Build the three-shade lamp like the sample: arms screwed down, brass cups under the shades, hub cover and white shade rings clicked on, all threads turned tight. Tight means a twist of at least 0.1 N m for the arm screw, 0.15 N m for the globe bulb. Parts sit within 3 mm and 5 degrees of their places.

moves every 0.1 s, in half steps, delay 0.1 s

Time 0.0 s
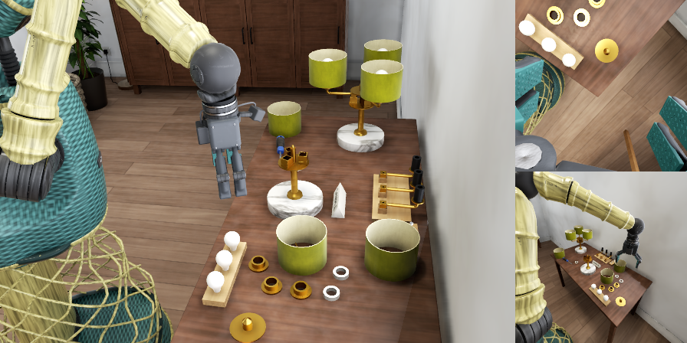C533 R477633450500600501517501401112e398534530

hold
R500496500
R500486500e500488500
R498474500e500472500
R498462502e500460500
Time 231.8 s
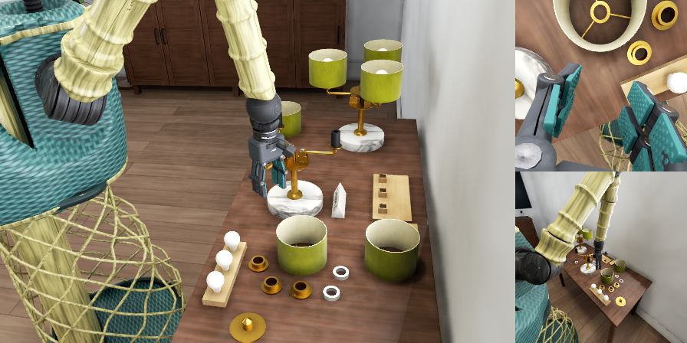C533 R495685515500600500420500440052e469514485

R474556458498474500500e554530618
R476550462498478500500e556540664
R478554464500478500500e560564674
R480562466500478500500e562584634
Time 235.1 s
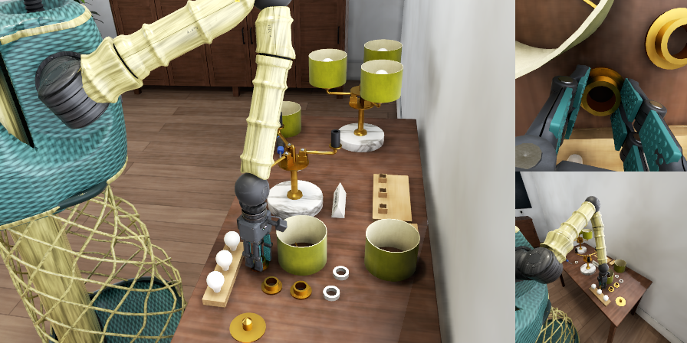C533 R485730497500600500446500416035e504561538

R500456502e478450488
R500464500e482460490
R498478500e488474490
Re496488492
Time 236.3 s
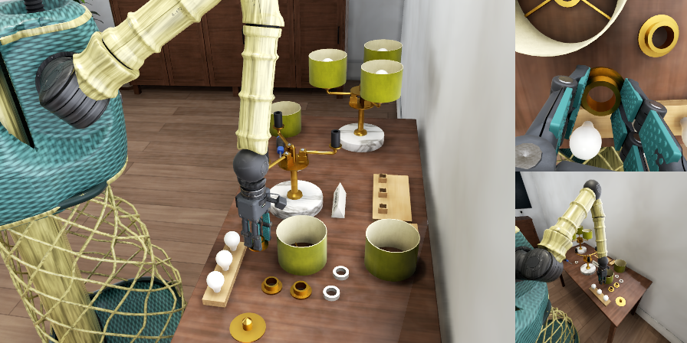C533 R486712500500600500445500416035e495540530

R510424536500502500500e430404400
R512428536500502500500
R512426538502504500500e426428346
R512424542e426442362
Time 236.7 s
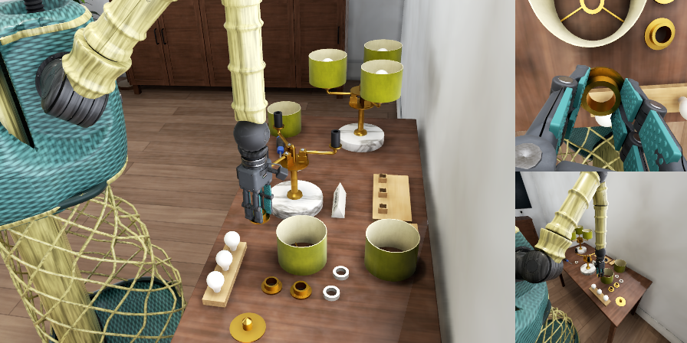C533 R489695507501600499444500417035e479519511

R512416550500504502500e424452388
R514410556500504502500e422458406
R518406556500504500500e426464424
R518406556500504500500e436470440
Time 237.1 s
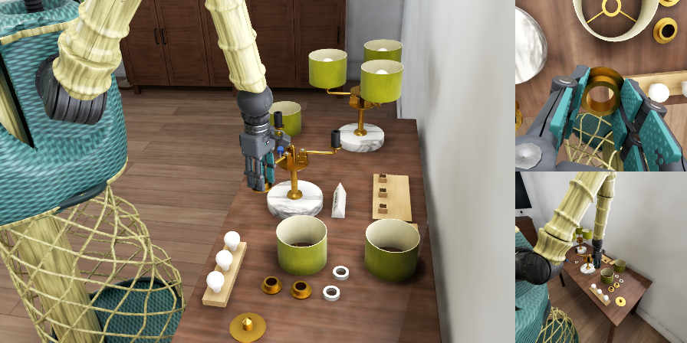C533 R491676518500600500441500419035e463507487

R520414562502506500500e450478464
R524426570502506500500e468482492
R526448584500506500500e496492524
R530468594500508500500e518498550
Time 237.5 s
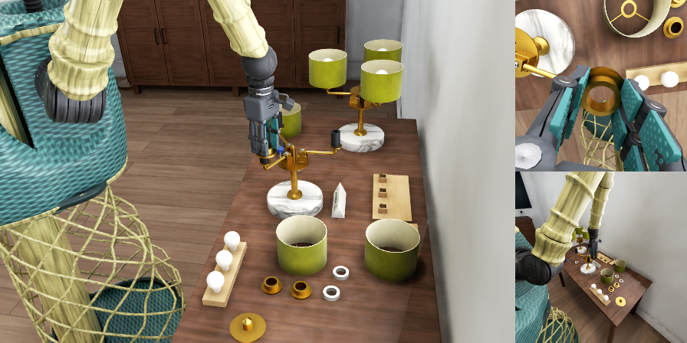C533 R496658532500600500438500421035e451502479

R532488600500508500500e534506568
R534498606502508500500e540510578
R534504606502508500500e540514584
R536504608502510498500e538516584
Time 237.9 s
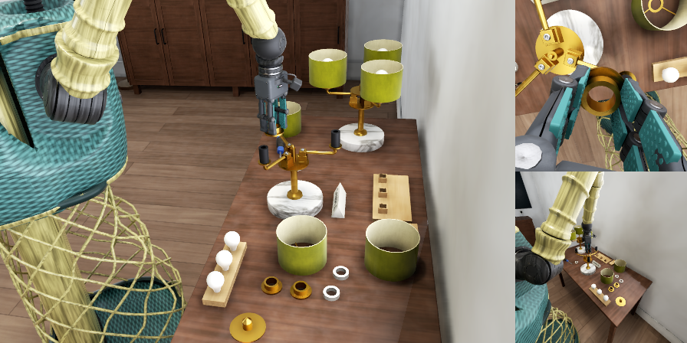C533 R502655554500600499433499425035e457502494

R536506608502510498500e536520582
R534506608502508498500e534522582
R532508600502508500500
R530510590502508500500
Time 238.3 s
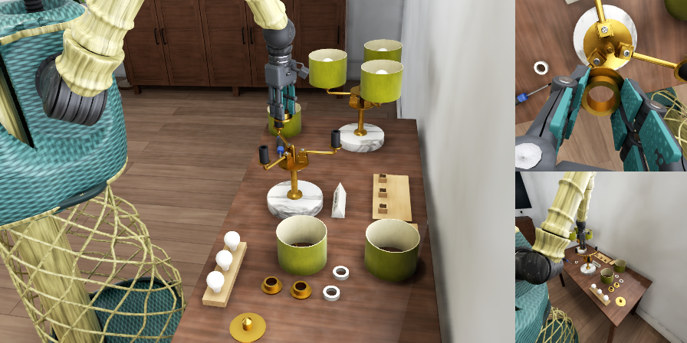C533 R510656577500600499429499430035e464506512

R522512564
R512512536500502498500
R504508514
hold
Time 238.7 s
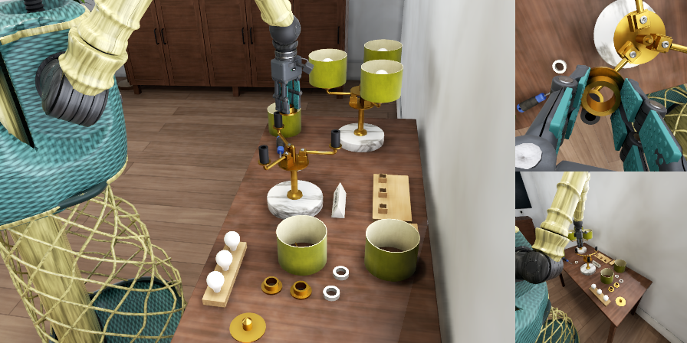C533 R513658589500600499426499432035e469509524

R500500500
hold
hold
R492502508
R482504518
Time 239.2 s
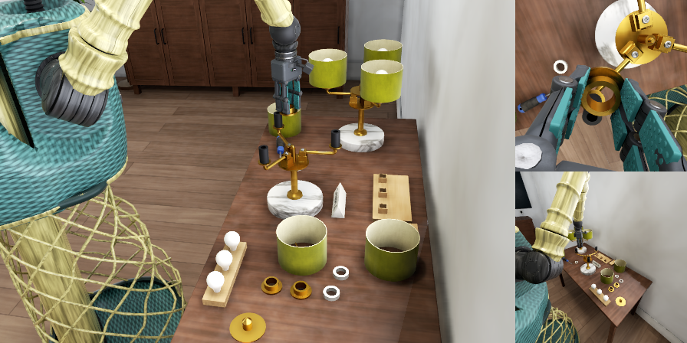C533 R513658589500600500426500432035e469510525

R470506532e494500526
R462508540
R470510530
R484508516
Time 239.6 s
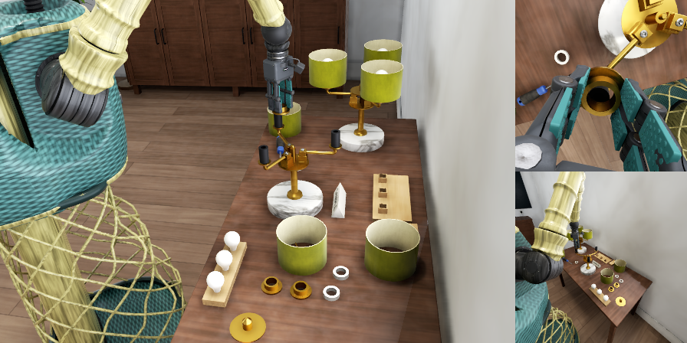C533 R507660596500600499427500432035e467509531

R494506506
R498508502
R500514502
R500520502
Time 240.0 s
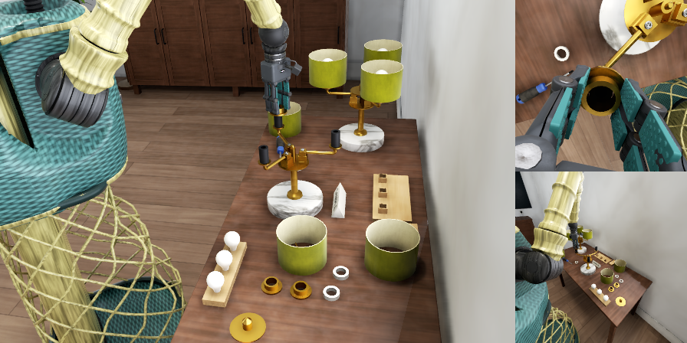C533 R506662597500600500426500432035e467510534

R498520500
hold
hold
R498516500
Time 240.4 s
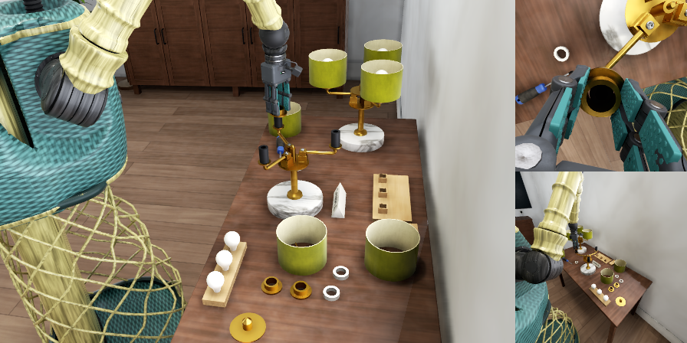C533 R506663597500600499426500432036e468511535

R498514500
R498504500
R498492500
R498488500
hold
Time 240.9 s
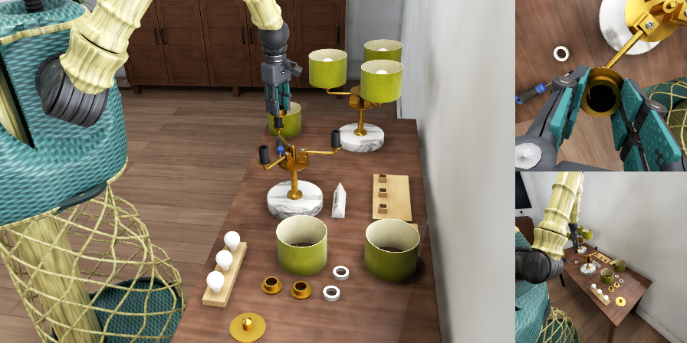C533 R506663597500600500426500432036e467510534

R500496500
hold
hold
hold
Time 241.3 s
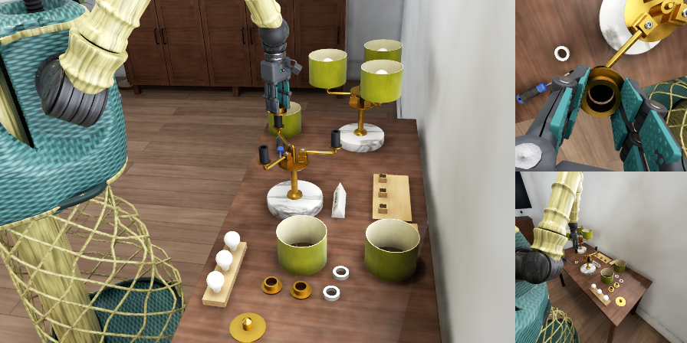C533 R506661597500600499426500432036e467510534

R494500502494500492500e480490532
R492502504488500486500
hold
R496500502496500496500
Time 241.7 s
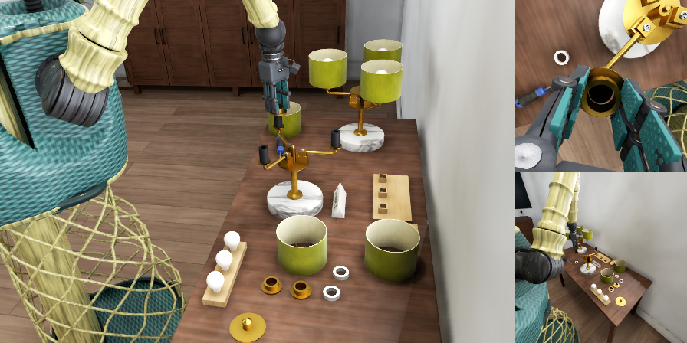C533 R505662597505600496426501432036e463508541

R502510496
R502520496
R500516502
hold
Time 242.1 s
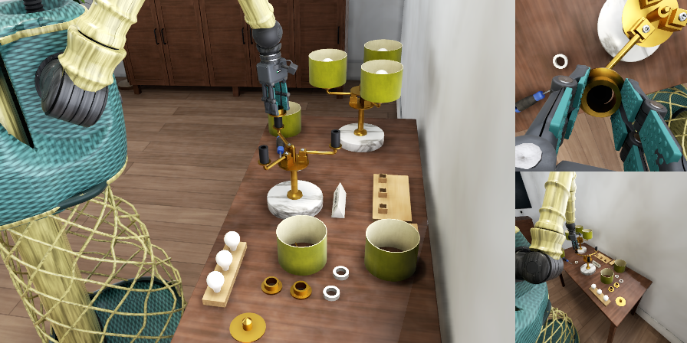C533 R505664597507600494426501432036e462508544

hold
hold
R498506500
R498516500
